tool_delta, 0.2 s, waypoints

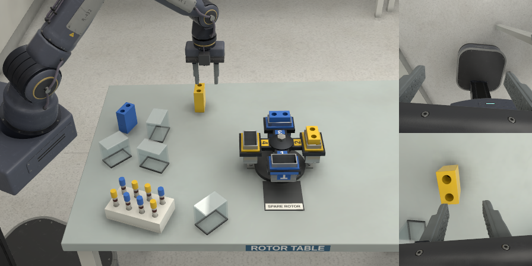R -25 893 1335, 0 100 1, 100 0 -8, 46. L -625 653 1615, 0 100 0, 89 0 -46, 110. Base. Camera 1015, -3 64 77, 100 5 0

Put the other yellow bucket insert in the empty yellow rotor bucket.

R518477509500498500500 L500500500500500500500 B500500500
